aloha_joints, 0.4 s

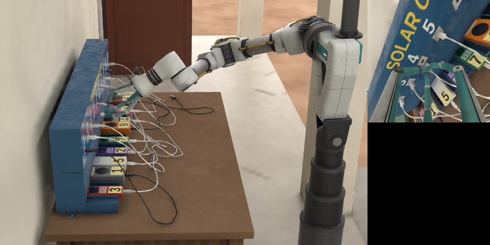R joints 66 39 -77 104 22 -71 -108, 781 -157 207, 79 -3 -62, -62 3 -79, 5, tips 0 -3 196, 11 1 198, -12 2 199. Torso joints 382. Base. Camera 664 1860 1052, -7 -91 -40, -100 8 0
[1.150, 0.684, -1.336, 1.810, 0.376, -1.244, -1.879, 0.03, 0.000, -0.003, 0.196, 0.011, 0.001, 0.198, -0.012, 0.002, 0.199, 0.382, 0.000, 0.000, 0.000]

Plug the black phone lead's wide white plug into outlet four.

[1.148, 0.683, -1.337, 1.806, 0.370, -1.237, -1.878, 0.03, 0.000, 0.004, 0.193, -0.011, -0.006, 0.189, 0.010, -0.006, 0.190, 0.382, 0.000, 0.000, 0.000]
